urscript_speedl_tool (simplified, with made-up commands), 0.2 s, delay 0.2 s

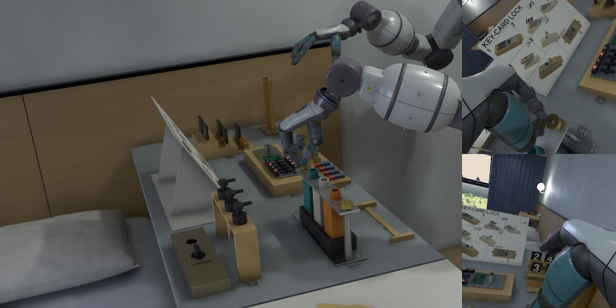R 238 465 1955, -38 84 -38, -92 -40 4, 119, tips 21 -14 152, 30 130 154, 6 130 154. L 121 575 1399, -2 100 -4, 95 1 -31, 0, tips 22 -54 147, 31 -67 152, 9 -56 79. Camera 737, -4 36 93, 99 10 0

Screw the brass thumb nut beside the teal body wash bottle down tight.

right: speedl(in_tool([-0.005, -0.003, -0.004, 0.00, 0.00, 0.00]), a=5)
right: rq_move(0)
right: set_thumb([0.000, 0.000, 0.000])
right: set_index([0.000, 0.000, 0.000])
right: set_middle([0.000, 0.000, 0.000])
left: speedl(in_tool([0.006, -0.002, 0.000, 0.00, 0.00, 0.00]), a=5)
left: rq_move(181)
left: set_thumb([0.000, 0.025, 0.009])
left: set_index([-0.009, -0.040, 0.001])
left: set_middle([0.000, 0.008, 0.021])
